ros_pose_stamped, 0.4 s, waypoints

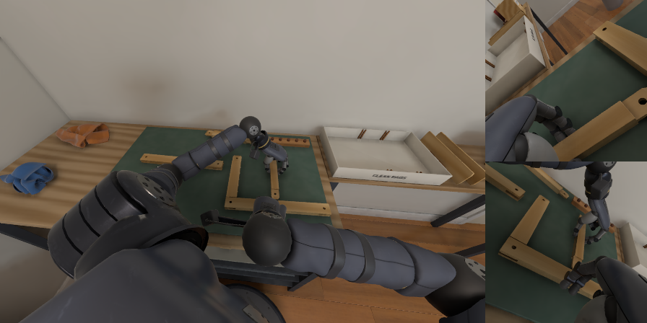R 278 162 101, -1 0 -100, 86 50 0, 57, tips 15 10 124, 24 82 126, 7 82 125, -10 40 66, -22 39 59. L 517 280 25, 0 0 -100, -65 76 0, 23, tips 15 -26 124, 24 -64 126, 7 -64 125, -10 -43 56, -22 -42 51. Base. Camera 106 56 561, 49 48 -73, 70 -71 0
right_pose: {position: {x: 0.2780, y: 0.1618, z: 0.1006}, orientation: {x: -0.498, y: -0.867, z: 0.000, w: 0.004}}
right_gripper: {position: 0.0570}
right_thumb: {thumb_x: 0.0146, thumb_y: 0.0105, thumb_z: 0.1243}
right_index: {index_x: 0.0239, index_y: 0.0824, index_z: 0.1256}
right_middle: {middle_x: 0.0068, middle_y: 0.0825, middle_z: 0.1252}
right_ring: {ring_x: -0.0098, ring_y: 0.0402, ring_z: 0.0657}
right_little: {little_x: -0.0216, little_y: 0.0388, little_z: 0.0594}
left_pose: {position: {x: 0.5171, y: 0.2800, z: 0.0251}, orientation: {x: -0.344, y: 0.939, z: -0.001, w: 0.001}}
left_gripper: {position: 0.0231}
left_thumb: {thumb_x: 0.0155, thumb_y: -0.0262, thumb_z: 0.1242}
left_index: {index_x: 0.0242, index_y: -0.0642, index_z: 0.1255}
left_middle: {middle_x: 0.0066, middle_y: -0.0643, middle_z: 0.1250}
left_ring: {ring_x: -0.0101, ring_y: -0.0425, ring_z: 0.0557}
left_little: {little_x: -0.0219, little_y: -0.0417, little_z: 0.0508}
base: {forward: 0.0000, left: 0.0000, turn_left: 0.000}

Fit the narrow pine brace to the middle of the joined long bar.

right_pose: {position: {x: 0.2788, y: 0.1620, z: 0.1006}, orientation: {x: -0.497, y: -0.868, z: -0.002, w: 0.004}}
right_gripper: {position: 0.0568}
right_thumb: {thumb_x: 0.0147, thumb_y: 0.0096, thumb_z: 0.1243}
right_index: {index_x: 0.0239, index_y: 0.0823, index_z: 0.1256}
right_ring: {ring_x: -0.0098, ring_y: 0.0403, ring_z: 0.0653}
right_little: {little_x: -0.0211, little_y: 0.0389, little_z: 0.0587}
left_pose: {position: {x: 0.5103, y: 0.2707, z: 0.0238}, orientation: {x: -0.344, y: 0.939, z: 0.000, w: -0.001}}
left_gripper: {position: 0.0076}
left_thumb: {thumb_x: 0.0178, thumb_y: -0.0466, thumb_z: 0.1181}
left_index: {index_x: 0.0223, index_y: -0.0547, index_z: 0.1224}
left_middle: {middle_x: 0.0056, middle_y: -0.0562, middle_z: 0.1219}
left_ring: {ring_x: -0.0106, ring_y: -0.0420, ring_z: 0.0561}
left_little: {little_x: -0.0212, little_y: -0.0407, little_z: 0.0520}
